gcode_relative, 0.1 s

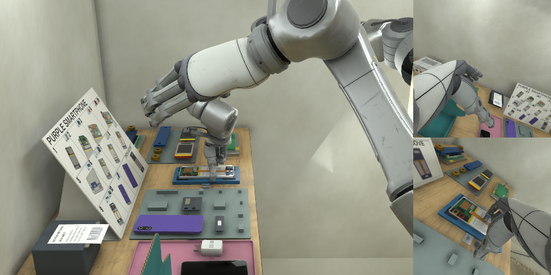R 579 -328 28, 7 4 -100, -1 -100 -4, 36, tips 13 14 127, 16 85 126, 7 47 80, -11 44 71. L 610 266 442, 33 -71 -62, -89 -45 5, 104, tips 9 10 133, 25 -112 135, 7 -113 135, -11 -113 131. Base. Camera 580 985 653, 1 -93 -36, -100 1 -4

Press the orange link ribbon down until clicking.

T1 G91 G1 X0.1 Y0.1 Z4.3 A0.0 B0.0 C0.0 S37.9
T1 M100 (index) 1.0 1.2 1.4
T2 G91 G1 X0.4 Y-0.2 Z-0.2
